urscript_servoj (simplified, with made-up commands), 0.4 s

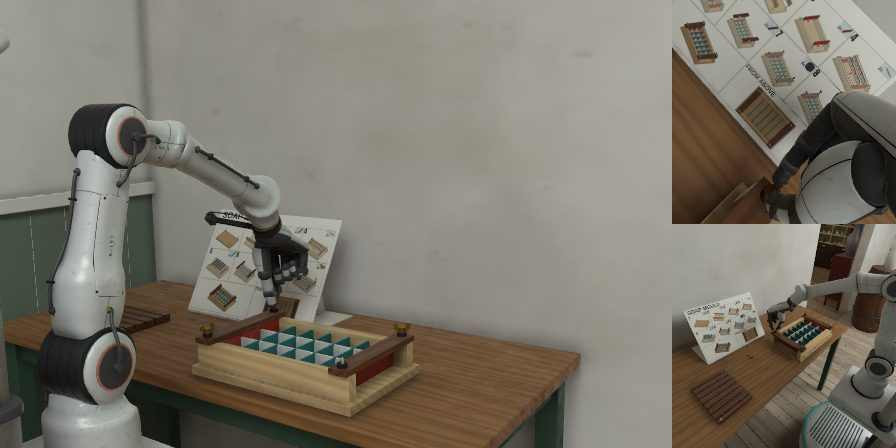R joints -5 6 109 10 32 -35, 648 111 119, 2 2 -100, 95 32 3, 1, tips 19 50 177, 23 81 179, 9 62 106, -14 57 94, -31 55 84. Torso joints 400. Base. Camera -618 -958 558, 81 57 -16, 57 -82 -2
servoj([-0.0934, 0.1061, 1.9092, 0.1785, 0.5671, -0.6100])
rq_move(253)
set_thumb([0.019, 0.050, 0.177])
set_index([0.023, 0.081, 0.179])
set_middle([0.009, 0.062, 0.106])
set_ring([-0.014, 0.057, 0.094])
set_little([-0.031, 0.055, 0.084])
set_torso([0.400])
set_base([0.000, 0.000, 0.0000])

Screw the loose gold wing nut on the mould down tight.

servoj([-0.1886, 0.0840, 1.9375, -0.3575, 0.5343, 0.1909])
rq_move(255)
set_thumb([0.028, 0.057, 0.176])
set_index([0.022, 0.080, 0.178])
set_ring([-0.014, 0.057, 0.093])
set_little([-0.030, 0.055, 0.084])
set_base([0.000, 0.000, -0.0002])
